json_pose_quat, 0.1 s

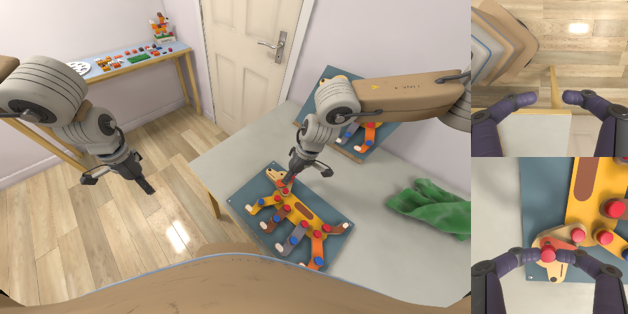R 369 -196 62, 0 0 -100, -68 73 0, 15, tips 0 -18 129, 0 14 129. L 314 270 123, 0 0 -100, 70 71 0, 31, tips 0 24 130, 0 -23 131. Base. Head 0 53. Camera 97 1 555, 59 0 -80, 0 -100 0
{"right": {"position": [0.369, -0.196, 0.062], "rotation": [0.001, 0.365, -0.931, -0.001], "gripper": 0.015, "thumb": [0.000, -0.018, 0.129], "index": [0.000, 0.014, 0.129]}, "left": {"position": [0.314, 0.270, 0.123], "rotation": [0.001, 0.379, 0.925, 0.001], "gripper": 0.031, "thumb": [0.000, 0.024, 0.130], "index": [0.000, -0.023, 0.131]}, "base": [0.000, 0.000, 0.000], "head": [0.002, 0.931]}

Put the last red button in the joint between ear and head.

{"right": {"position": [0.370, -0.196, 0.057], "gripper": 0.000, "thumb": [0.000, -0.005, 0.122], "index": [0.000, -0.006, 0.117]}, "head": [0.004, 0.931]}
